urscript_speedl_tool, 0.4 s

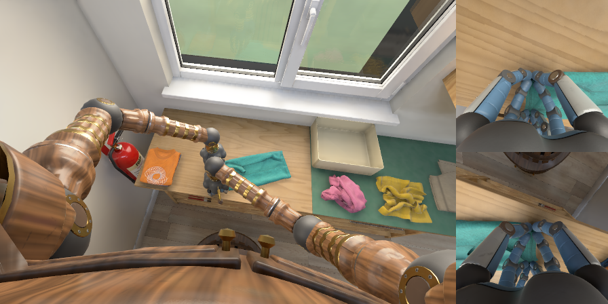R -54 1036 337, 0 100 0, -83 0 56, 8, tips 0 -13 179, 15 0 180, 0 14 180, -19 0 178. L -74 1037 476, 0 100 0, 55 0 83, 6, tips 0 12 179, 13 0 180, 0 -14 180, -19 0 178. Base. Camera 1897, 0 88 47, 100 0 0

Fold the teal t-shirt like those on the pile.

speedl(in_tool([-0.005, 0.001, -0.001, 0.00, 0.00, 0.00]), a=5) # right
rq_move(255) # right
set_thumb([0.000, 0.024, -0.014]) # right
set_index([-0.034, 0.000, -0.021]) # right
set_middle([0.002, -0.033, -0.021]) # right
set_ring([0.036, 0.001, -0.019]) # right
speedl(in_tool([-0.004, 0.000, 0.001, 0.00, 0.00, 0.00]), a=5) # left
rq_move(255) # left
set_thumb([0.000, -0.016, 0.003]) # left
set_index([-0.016, 0.000, 0.006]) # left
set_middle([0.001, -0.006, 0.001]) # left
set_ring([0.000, 0.000, 0.000]) # left
set_base([0.000, 0.000, 0.000])
